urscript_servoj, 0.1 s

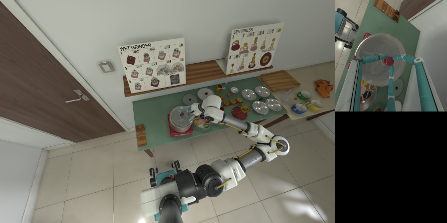R joints 123 85 -100 139 103 -66 63, 489 -230 248, 34 44 -83, 94 -20 28, 22, tips 0 -19 198, 9 6 198, -19 12 199. Torso joints 287. Base. Camera 117 -27 1015, 48 -12 -87, -25 -97 0
servoj([2.1491, 1.4760, -1.7430, 2.4227, 1.8009, -1.1589, 1.1036])
rq_move(222)
set_thumb([0.000, -0.019, 0.198])
set_index([0.009, 0.006, 0.198])
set_middle([-0.019, 0.012, 0.199])
set_torso([0.287])
set_base([0.000, 0.000, 0.0000])

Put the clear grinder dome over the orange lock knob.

servoj([2.1430, 1.4767, -1.7463, 2.4240, 1.7931, -1.1535, 1.1026])
rq_move(244)
set_thumb([0.000, -0.006, 0.194])
set_index([-0.009, -0.001, 0.191])
set_middle([0.004, -0.002, 0.190])
